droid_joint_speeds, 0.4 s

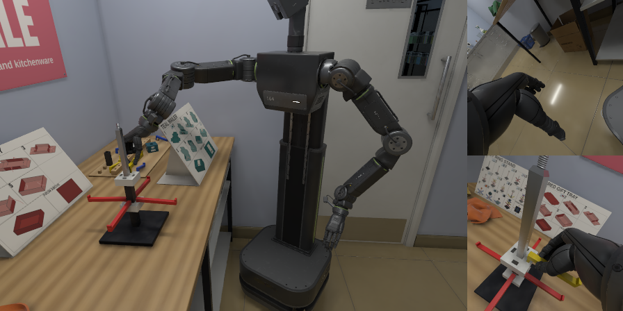R joints 91 31 -104 69 54 -66 112, 711 -227 1026, 28 20 -94, 58 -81 0, 7, tips 13 28 105, 17 48 106, 4 47 106, -8 34 56, -18 33 50. L joints -14 46 -67 83 -58 -40 123, 171 269 587, 0 0 -100, -100 0 0, 81, tips 13 10 103, 18 -89 104, 3 -90 105, -11 -90 102, -24 -88 86. Torso joints 787. Base. Camera 1162 515 1386, -74 -55 -39, -59 80 -2

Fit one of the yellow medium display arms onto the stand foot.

[-0.02, -0.01, 0.00, -0.02, -0.01, 0.02, 0.01, 1.00, 0.000, 0.000, 0.000, 0.000, 0.000, 0.000, 0.000, 0.000, 0.000, 0.000, 0.000, 0.000, 0.000, 0.000, 0.000, 0.00, 0.00, 0.00, 0.00, 0.00, 0.00, 0.00, 0.00, 0.000, 0.000, 0.000, 0.000, 0.000, 0.000, 0.000, 0.000, 0.000, 0.000, 0.000, 0.000, 0.000, 0.000, 0.000, 0.000, 0.000, 0.000, 0.000]
